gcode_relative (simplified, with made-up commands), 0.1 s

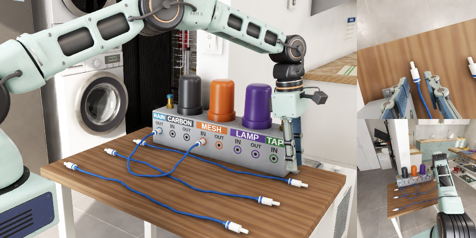R 647 -327 832, 1 -15 -99, -100 0 -1, 32. Base. Camera -241 -600 1209, 78 56 -29, 58 -81 0

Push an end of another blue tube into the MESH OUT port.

G91 G1 X1.1 Y-0.6 Z-6.1 A-0.2 B0.5 C0.3 S32.4
